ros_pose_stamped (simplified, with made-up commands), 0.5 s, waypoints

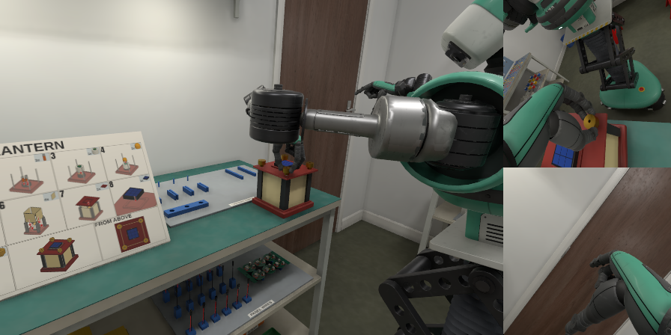R 564 -382 329, 65 0 -76, 76 -1 65, 72, tips 16 -12 123, 15 106 123, 6 44 74, -10 40 66, -21 39 59. L 469 162 162, 0 -1 -100, 84 55 -1, 18, tips 15 -29 124, 24 -62 126, 6 -62 125, -10 -42 56, -22 -41 51. Base. Camera -97 763 416, 74 -60 -30, -62 -78 4
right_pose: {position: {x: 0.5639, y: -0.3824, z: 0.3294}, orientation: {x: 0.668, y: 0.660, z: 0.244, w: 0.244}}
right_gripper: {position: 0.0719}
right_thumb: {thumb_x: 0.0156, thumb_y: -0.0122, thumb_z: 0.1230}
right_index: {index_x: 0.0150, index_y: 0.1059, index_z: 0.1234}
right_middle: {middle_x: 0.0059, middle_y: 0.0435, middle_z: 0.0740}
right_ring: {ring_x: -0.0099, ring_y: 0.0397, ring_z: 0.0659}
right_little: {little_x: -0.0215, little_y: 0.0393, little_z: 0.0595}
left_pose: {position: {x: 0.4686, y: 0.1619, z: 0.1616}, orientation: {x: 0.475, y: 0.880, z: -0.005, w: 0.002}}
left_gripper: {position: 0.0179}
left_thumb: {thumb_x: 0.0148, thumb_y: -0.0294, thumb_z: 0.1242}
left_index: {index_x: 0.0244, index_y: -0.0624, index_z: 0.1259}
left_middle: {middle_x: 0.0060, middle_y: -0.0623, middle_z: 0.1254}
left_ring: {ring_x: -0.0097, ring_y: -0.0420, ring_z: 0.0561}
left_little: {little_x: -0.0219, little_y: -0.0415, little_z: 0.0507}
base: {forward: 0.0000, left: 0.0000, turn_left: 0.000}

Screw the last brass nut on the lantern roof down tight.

right_pose: {position: {x: 0.5640, y: -0.3821, z: 0.3294}, orientation: {x: 0.667, y: 0.660, z: 0.244, w: 0.244}}
right_gripper: {position: 0.0717}
right_thumb: {thumb_x: 0.0156, thumb_y: -0.0124, thumb_z: 0.1231}
right_middle: {middle_x: 0.0059, middle_y: 0.0435, middle_z: 0.0739}
right_little: {little_x: -0.0213, little_y: 0.0394, little_z: 0.0594}
left_pose: {position: {x: 0.4684, y: 0.1620, z: 0.1633}, orientation: {x: 0.224, y: 0.975, z: -0.002, w: 0.000}}
left_gripper: {position: 0.0208}
left_thumb: {thumb_x: 0.0150, thumb_y: -0.0274, thumb_z: 0.1242}
left_index: {index_x: 0.0243, index_y: -0.0645, index_z: 0.1258}
left_middle: {middle_x: 0.0060, middle_y: -0.0635, middle_z: 0.1253}
left_ring: {ring_x: -0.0097, ring_y: -0.0415, ring_z: 0.0561}
left_little: {little_x: -0.0213, little_y: -0.0407, little_z: 0.0511}
